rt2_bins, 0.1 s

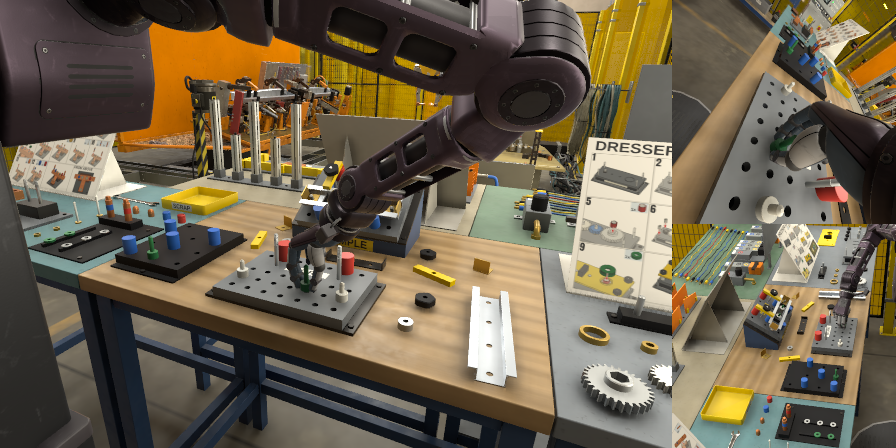R 309 -159 41, -1 1 -100, 27 96 1, 13, tips 13 27 105, 20 53 106, 5 52 105, -9 36 47, -19 35 42. Base. Camera -230 -433 366, 87 36 -34, 39 -92 2

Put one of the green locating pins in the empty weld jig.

0 128 128 127 128 128 128 253 128 128 128 128 128 128 128 128 128 128 128 128 128 128 128 128 128 128
